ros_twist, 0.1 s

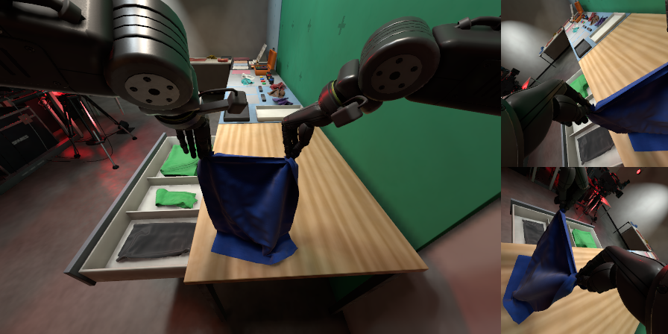R 422 -110 476, 0 0 -100, 74 67 0, 0, tips 13 39 104, 19 44 106, 3 41 107, -10 38 102, -23 40 92. L 421 73 484, 0 0 -100, -100 -9 0, 0, tips 14 -45 102, 19 -50 108, 4 -31 99, -11 -38 103, -23 -40 92. Base. Head -3 40. Camera 138 -5 683, 76 -4 -65, -5 -100 0

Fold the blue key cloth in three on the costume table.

right_twist: {linear: {x: 0.015, y: -0.006, z: -0.012}, angular: {x: 0.00, y: 0.00, z: 0.00}}
right_gripper: {position: 0.001}
right_thumb: {thumb_x: 0.000, thumb_y: 0.000, thumb_z: 0.000}
right_index: {index_x: 0.000, index_y: 0.000, index_z: 0.000}
right_middle: {middle_x: 0.000, middle_y: 0.000, middle_z: 0.000}
right_ring: {ring_x: 0.000, ring_y: 0.000, ring_z: 0.000}
right_little: {little_x: 0.000, little_y: 0.000, little_z: 0.000}
left_twist: {linear: {x: 0.019, y: 0.005, z: -0.014}, angular: {x: 0.00, y: 0.00, z: 0.00}}
left_gripper: {position: 0.000}
left_thumb: {thumb_x: 0.000, thumb_y: 0.000, thumb_z: 0.000}
left_index: {index_x: 0.000, index_y: 0.000, index_z: 0.000}
left_middle: {middle_x: 0.000, middle_y: 0.000, middle_z: 0.000}
left_ring: {ring_x: 0.000, ring_y: 0.000, ring_z: 0.000}
left_little: {little_x: 0.000, little_y: 0.000, little_z: 0.000}
cmd_vel: {linear: {x: 0.000, y: 0.000}, angular: {z: 0.00}}
head: {pan: 0.00, tilt: 0.00}
